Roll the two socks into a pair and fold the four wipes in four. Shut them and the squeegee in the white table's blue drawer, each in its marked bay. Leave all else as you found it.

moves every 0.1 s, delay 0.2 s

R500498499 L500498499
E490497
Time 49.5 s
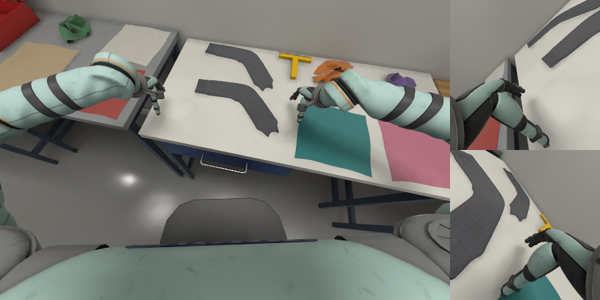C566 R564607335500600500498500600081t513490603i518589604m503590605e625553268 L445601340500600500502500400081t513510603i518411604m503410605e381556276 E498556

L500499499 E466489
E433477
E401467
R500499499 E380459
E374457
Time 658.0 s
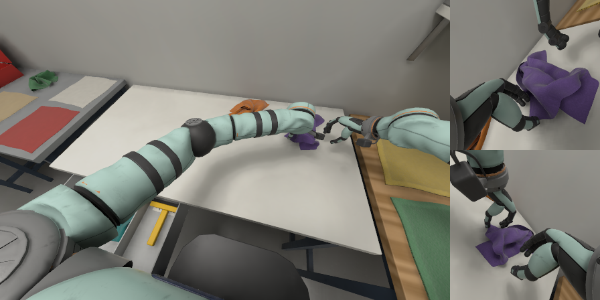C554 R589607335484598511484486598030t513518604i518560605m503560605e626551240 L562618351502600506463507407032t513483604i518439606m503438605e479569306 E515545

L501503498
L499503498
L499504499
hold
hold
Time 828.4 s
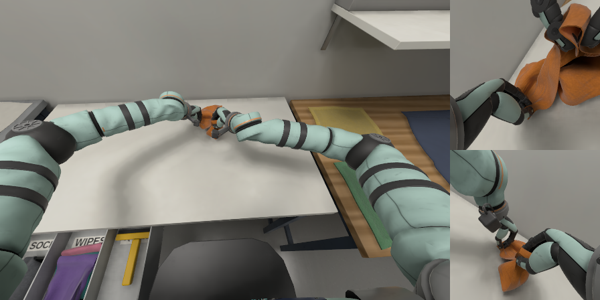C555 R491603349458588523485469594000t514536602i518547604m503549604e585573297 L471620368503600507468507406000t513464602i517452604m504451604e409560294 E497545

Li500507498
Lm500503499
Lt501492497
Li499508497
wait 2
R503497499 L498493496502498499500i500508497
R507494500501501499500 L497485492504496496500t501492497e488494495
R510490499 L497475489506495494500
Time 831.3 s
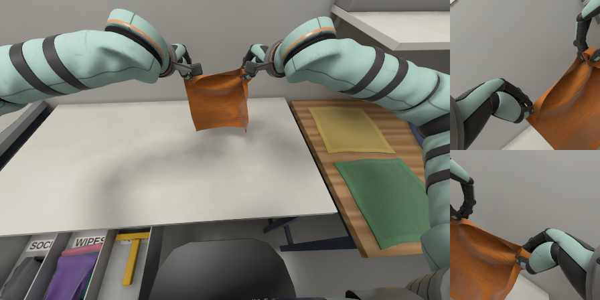C555 R515555351467588533495463593000t514536602i518547604m503549604e600543294 L477554349516592537504537407000t514464603i518452605m503453604e399534288 E497545

Lt501490496
R500499499 L500498499m500503499
hold
hold
hold
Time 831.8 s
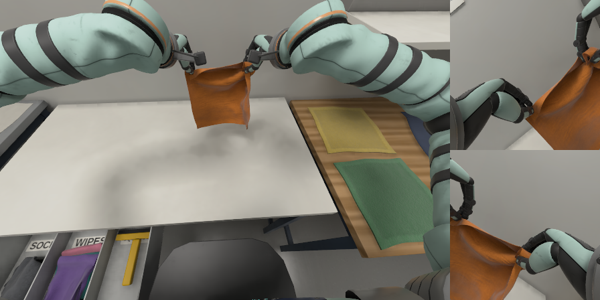C555 R516551351467588534495462592000t514536602i518547604m503549604e601541293 L478551349516591538505537407000t513464603i517452605m503453605e401531289 E497545

L499499498
R500498498
L499499498
hold
hold
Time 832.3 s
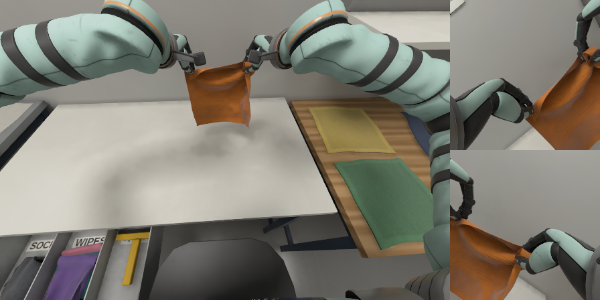C555 R516551351467588534495462592000t514536602i518547604m503549604e601541293 L478551349516591538505537407000t513464603i517452605m503454605e401532289 E497545

hold
hold
hold
hold
hold
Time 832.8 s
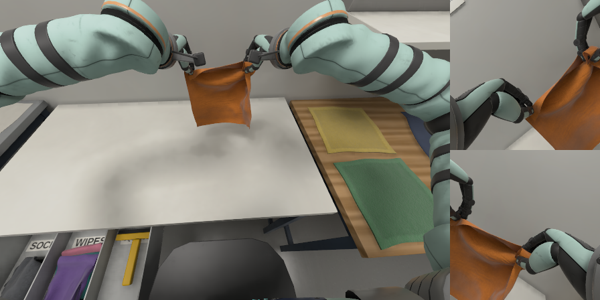C555 R516551351467588534495462592000t514536602i518547604m503549604e601540293 L478551348516591538505537407000t513464603i517452605m503454605e401532289 E497545

hold
hold
hold
hold
hold
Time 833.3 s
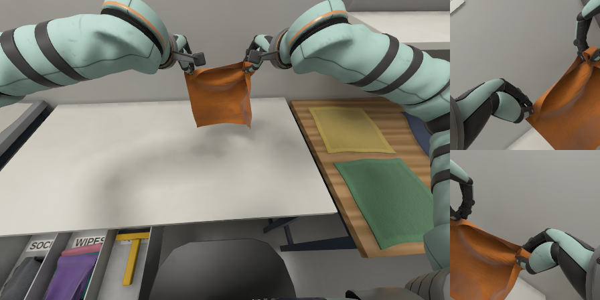C555 R516551351467588534495462592000t514536602i518547604m503549604e601541293 L478551348516591538505537407000t513464603i517452605m503454605e401532289 E497545

hold
hold
B498500500
B492498500
B482494500
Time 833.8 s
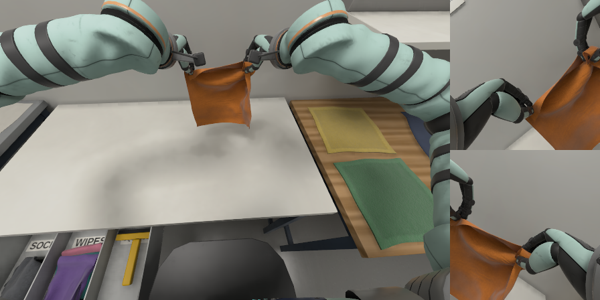C555 R516551351467588534495462592000t514536602i518547604m503549604e601540293 L478551348516591538505537407000t513464603i517452605m503454605e401532289 E497545

B471491500
B460489500
B452486500
R500497496500500500500 B446484500
B441483501
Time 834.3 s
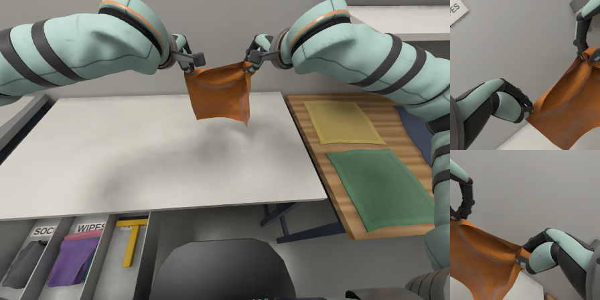C555 R516551349467588534495462592000t514536602i518547604m503549604e600540294 L478551347516591537505537407000t513464603i517452605m503454605e400531290 E497545

B439483501
B438482500
R500499499 B439482500
B442483500
B447485500
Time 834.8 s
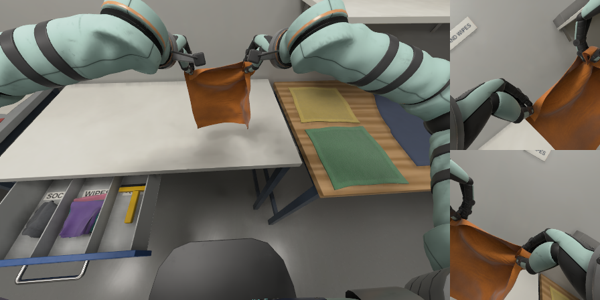C555 R516551350467588534495462593000t514536602i518547604m503549604e600540297 L478551348516591538505537407000t513464603i517452605m503454605e400532292 E497545

B455487500
B463489500
B473492500
B483496500
hold
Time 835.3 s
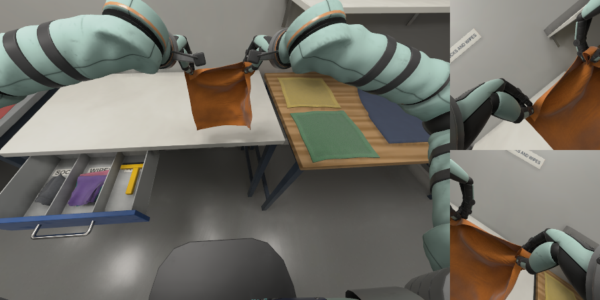C555 R516551351467588534495462593000t514536602i518547604m503549604e600541296 L478551349515591538505537407000t513464603i517452605m503454605e400532292 E497545

hold
hold
hold
hold
hold
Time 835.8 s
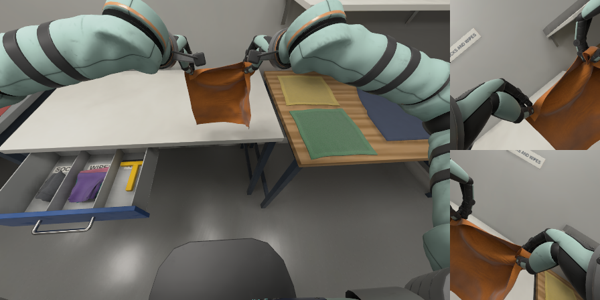C555 R516552351467588534495463593000t514536602i518547604m503549604e601541293 L478551349516591537505537407000t513464603i517452605m503454605e401532288 E497545

hold
hold
hold
hold
hold
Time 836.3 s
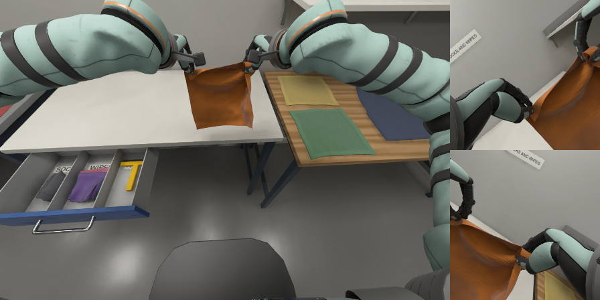C555 R516551351467588534495462593000t514536602i518547604m503549604e601540294 L478551349516591538505537407000t513464603i517452605m503454605e401532289 E497545

hold
hold
hold
hold
hold
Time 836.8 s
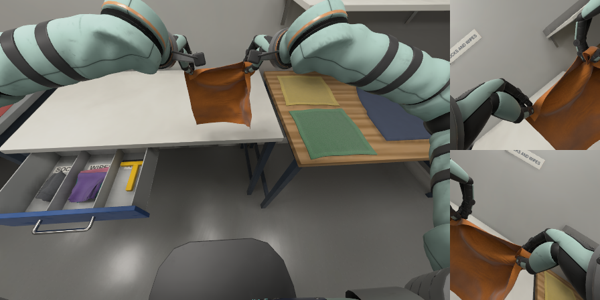C555 R516551351467588534495462593000t514536602i518547604m503549604e601540294 L478551348516591538505537407000t513464603i517452605m503454605e401532289 E497545

hold
R500498498 L500498498
hold
hold
hold
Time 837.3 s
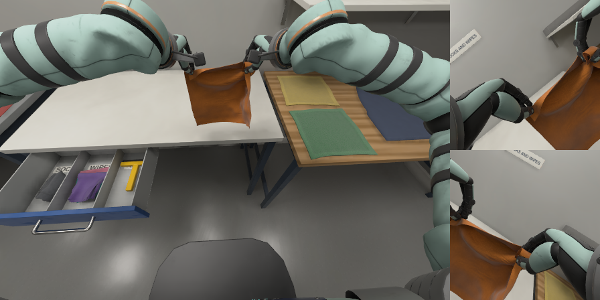C555 R516551350467588534495462593000t514536602i518547604m503549604e601540293 L478551348516591538505537407000t513464603i517452605m503454605e401532289 E497545

hold
hold
hold
hold
hold
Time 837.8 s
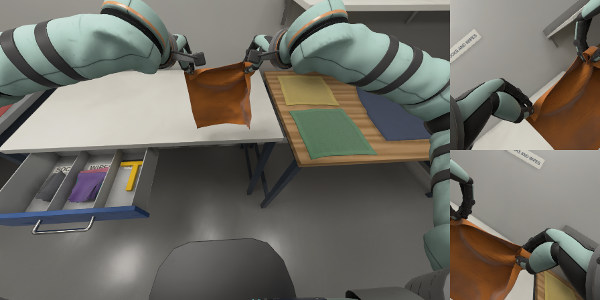C555 R516551350467588534495462593000t514536602i518547604m503549604e601540293 L478551348516591538505537407000t513464603i517452605m503454605e401532289 E497545

hold
hold
hold
hold
hold
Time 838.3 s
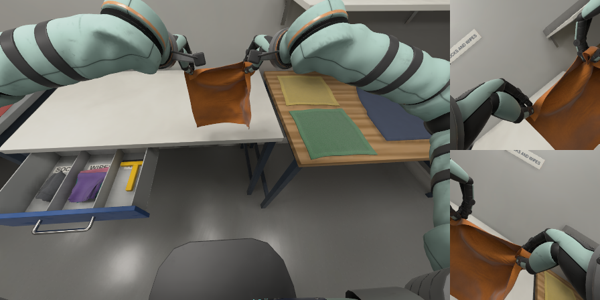C555 R516551350467588534495462593000t514536602i518547604m503549604e601540293 L478551348516591538505537407000t513464603i517452605m503454605e401532289 E497545

hold
hold
hold
hold
hold
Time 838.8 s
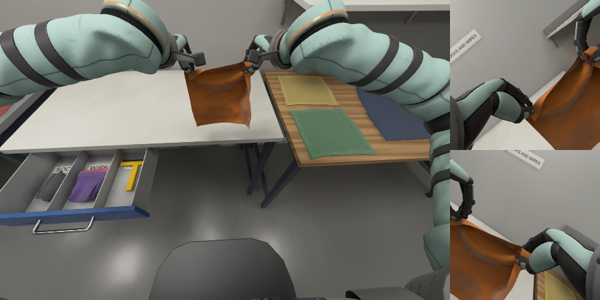C555 R516551350467588534495462593000t514536602i518547604m503549604e601540293 L478551348516591538505537407000t513464603i517452605m503454605e401532289 E497545

hold
hold
hold
hold
hold
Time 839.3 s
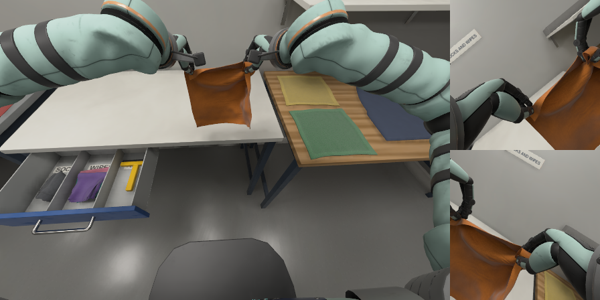C555 R516551350467588534495462593000t514536602i518547604m503549604e601540293 L478551348516591538505537407000t513464603i517452605m503454605e401532289 E497545

hold
R501503494 L502501493
R503508488 L504503487
R504513483 L505506481
R505517480 L506509478
R504519480 L506512479
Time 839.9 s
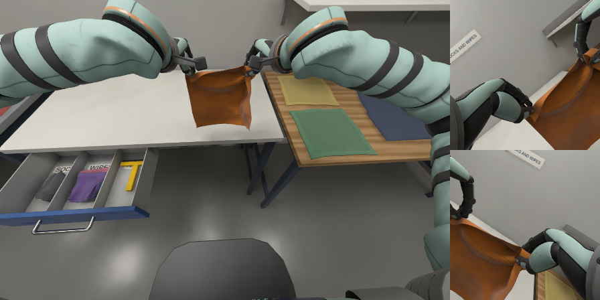C555 R516553348467588534495462593000t514536602i518547604m503549604e602541292 L479552346516591538505537407000t513464603i517452605m503454605e401531289 E497545

R503520483 L505514482
R502521488 L504515486
R502522491 L503516489
R501525494 L501518493
R500527496501500500500 L500522496501500500500
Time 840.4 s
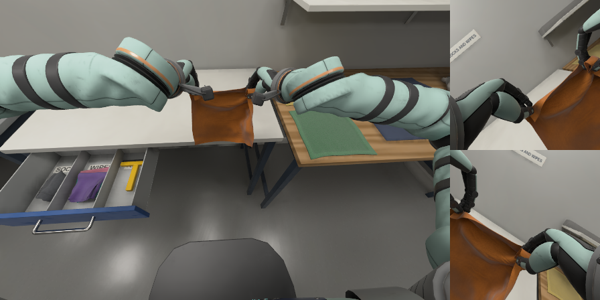C555 R518565340467588535496462592000t514536602i518547604m503549604e606547289 L481560336516591538505538407000t513464603i517452605m503454605e401533290 E497545

R500529497 L500527497
R500531497501500500500 L500529497501500500500
R499530497501500500500e500520496 L500529497
R500527498501500500500e500517496 L499526498502500500500
R500519499501500500500 L499519498
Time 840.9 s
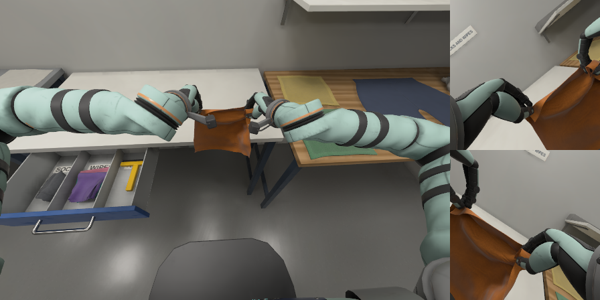C555 R519581338467588535495461592000t514536602i518547604m503549604e608558287 L482573334516591539505539408000t513464603i517452605m503454605e401543291 E497545

R499512500 L500512500
R499506508 L499506510499500500500
R499502517499500500500 L499502520498500500500e501497501
R499500523498500500500 L498501526498500500500e501496501
R498500525498500500500 L498500529e503498502
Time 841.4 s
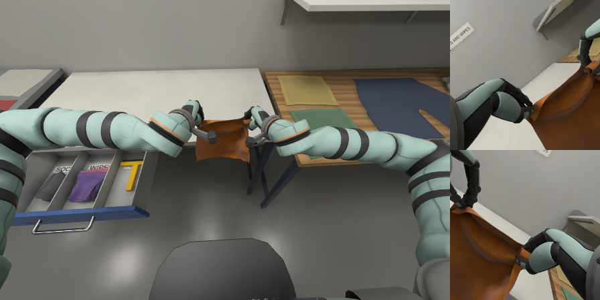C555 R518591339467587536495460592000t514536602i518547604m503549604e607565286 L482583336516590540505540408000t513464603i517452605m503454605e401550291 E497545

R498501523 L498501528
R499503520 L498503526500500500500
R499505518 L498506524
R499507518 L498508523
R499508517500500500500 L498509522500500500500
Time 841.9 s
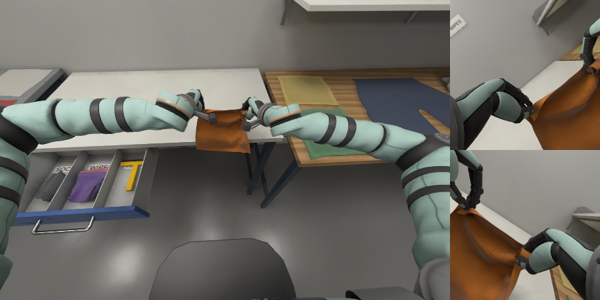C555 R518593352467588534495463593000t514536602i518547604m503549604e604564289 L481585351515591538505537407000t513464603i517452605m503454605e403549292 E497545

R499509516499500500500e491501506 L499511521
R499511515e491501506 L499514519499500499500
R499512514499500500500 L498516518
R499513513 L498517517499500500500
R499514513498500500500 L499518516498500500500e512506504
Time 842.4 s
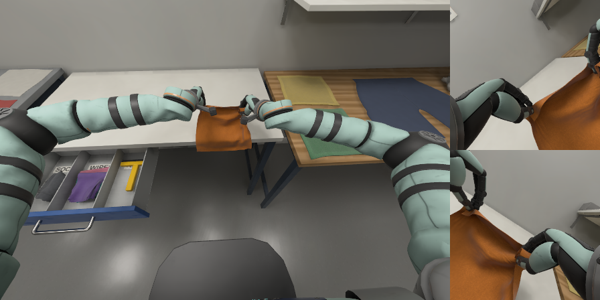C555 R517599362467589533495464593000t514536602i518547604m503549604e600565291 L480592364516592536505536407000t513464603i517452605m503454605e407553293 E497545

R499514513 L499518516498500500500e512506504
R499512513498501500500 L499518515498500500500e512508504
R499513512497501500500 L499520514498500500500e513510504
R500511511498500499500 L499519513498500500500
R499508508498500499500 L499515509498500499500
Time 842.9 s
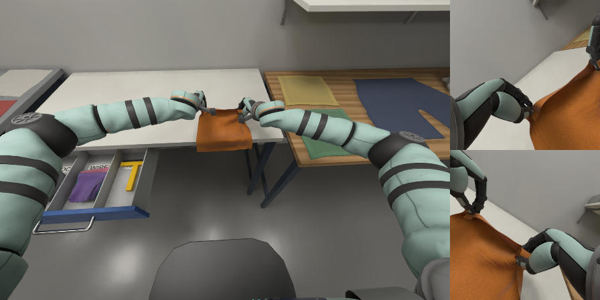C555 R517607370467590529495467594000t514536602i518547604m503549604e594568294 L480604374516593533505532405000t513464603i517452605m503454605e413557295 E497545

R499505505499500500500 L499510505
R500502502 L499504501500500500500
hold
L500498499
hold
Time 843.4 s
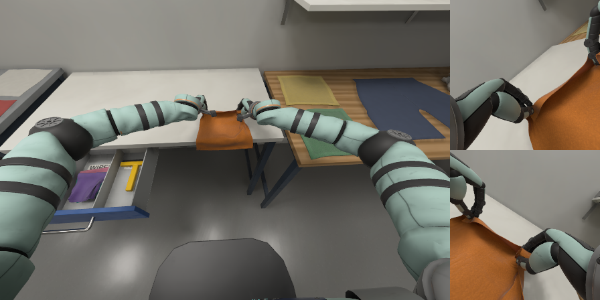C555 R517612374468591527495470595000t514536602i518547604m503549604e591569295 L479611379516594530505529405000t513464603i517453605m503454605e417561296 E497545

hold
hold
hold
hold
hold
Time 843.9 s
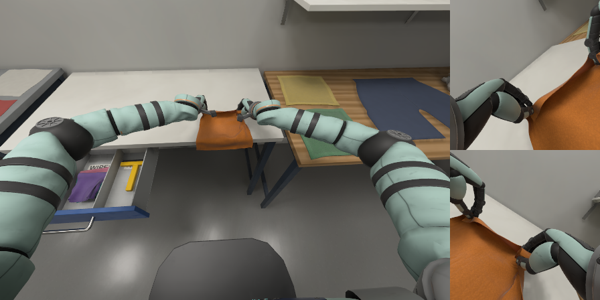C555 R517612374468591527495470595000t514536602i518547604m503549604e591569295 L479612379516594530505529405000t513464603i517453605m503454605e417561296 E497545

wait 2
R500499501499500500500 L500499501
R500500503 L500501503499500500500
R500501504498500500500 L500503504498500500500
R500502506 L501503505498500500500
R501502507498500500500 L501503507498500500500
R501502506498500500500 L501504506498500500500
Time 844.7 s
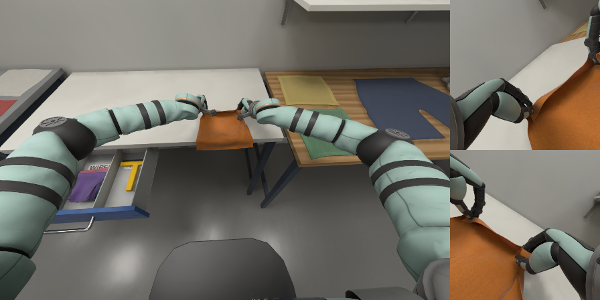C555 R517613376468591525495472596000t514536602i518547604m503549604e590568296 L480613380516595528505528404000t513464603i517453605m503454605e419561297 E497545

R500501504 L501503504
R500500503499500499500 L500501503499500500500
R500499501
hold
hold
